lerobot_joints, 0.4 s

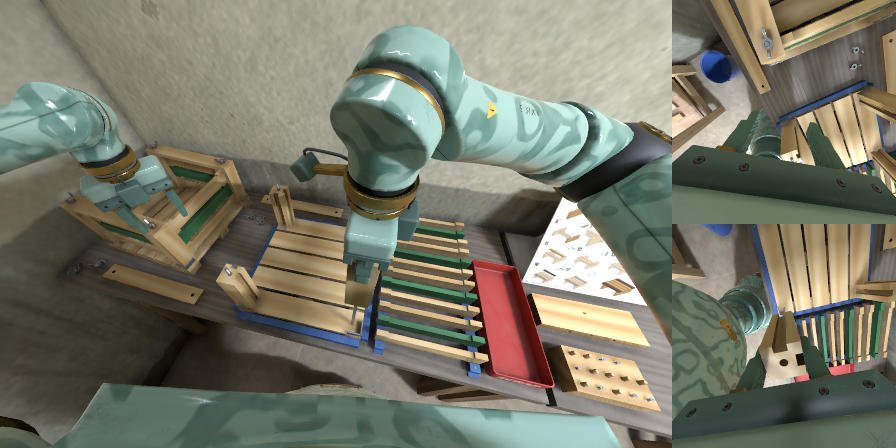R joints 91 15 -71 124 -132 135 -21, 290 -29 1153, -1 0 -100, 99 -17 -1, 44. L joints 93 74 -87 111 127 -112 -65, 409 382 1081, 0 0 -100, 66 -75 0, 66. Torso joints 403. Base. Camera 122 4 1435, 64 3 -77, 5 -100 0
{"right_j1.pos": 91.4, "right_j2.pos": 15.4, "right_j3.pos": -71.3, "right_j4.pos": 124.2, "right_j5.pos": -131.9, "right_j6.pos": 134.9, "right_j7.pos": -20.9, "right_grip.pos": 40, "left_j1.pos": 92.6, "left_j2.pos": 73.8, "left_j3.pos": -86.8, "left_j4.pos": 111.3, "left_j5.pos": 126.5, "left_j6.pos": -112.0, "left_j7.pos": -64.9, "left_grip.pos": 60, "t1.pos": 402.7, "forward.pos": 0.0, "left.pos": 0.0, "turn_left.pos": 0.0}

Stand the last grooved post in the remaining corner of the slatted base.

{"right_j1.pos": 89.4, "right_j2.pos": 15.8, "right_j3.pos": -73.2, "right_j4.pos": 125.0, "right_j5.pos": -133.6, "right_j6.pos": 133.1, "right_j7.pos": -19.9, "right_grip.pos": 31, "left_j1.pos": 92.7, "left_j2.pos": 73.8, "left_j3.pos": -86.8, "left_j4.pos": 111.3, "left_j5.pos": 126.5, "left_j6.pos": -112.0, "left_j7.pos": -64.9, "left_grip.pos": 60, "t1.pos": 402.7, "forward.pos": 0.0, "left.pos": 0.0, "turn_left.pos": 0.0}
